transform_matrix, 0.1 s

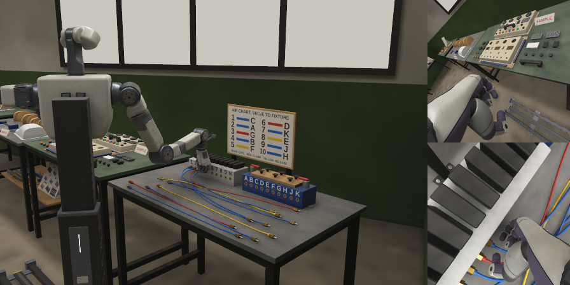R 410 -588 59, 56 31 -77, -61 -48 -63, 16, tips 17 25 107, 17 69 108, 6 44 74, -10 41 65, -21 40 59. L 502 253 317, 0 0 -100, -100 0 0, 15, tips 17 -25 106, 17 -68 107, 6 -44 74, -10 -40 66, -21 -39 60. Base. Camera -1789 -329 728, 96 -15 -22, -15 -99 0
right matrix: 0.565 -0.608 0.559 0.410 -0.821 -0.479 0.309 -0.588 0.080 -0.633 -0.770 0.059; gripper: 0.016; thumb: 0.017 0.025 0.107; index: 0.017 0.069 0.108; middle: 0.006 0.044 0.074; ring: -0.010 0.041 0.065; little: -0.021 0.040 0.059
left matrix: 0.000 -1.000 0.000 0.502 -1.000 0.000 0.000 0.253 0.000 0.000 -1.000 0.317; gripper: 0.015; thumb: 0.017 -0.025 0.106; index: 0.017 -0.068 0.107; middle: 0.006 -0.044 0.074; ring: -0.010 -0.040 0.066; little: -0.021 -0.039 0.060
base: 0.000 0.000 0.000

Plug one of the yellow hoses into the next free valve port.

right matrix: 0.713 -0.508 0.484 0.401 -0.687 -0.644 0.335 -0.564 0.141 -0.571 -0.809 0.076; middle: 0.006 0.044 0.073; little: -0.021 0.039 0.059
left matrix: 0.000 -1.000 0.000 0.502 -1.000 0.000 -0.001 0.254 0.001 0.000 -1.000 0.317; gripper: 0.016; thumb: 0.016 -0.025 0.106; index: 0.017 -0.069 0.107; middle: 0.006 -0.044 0.075
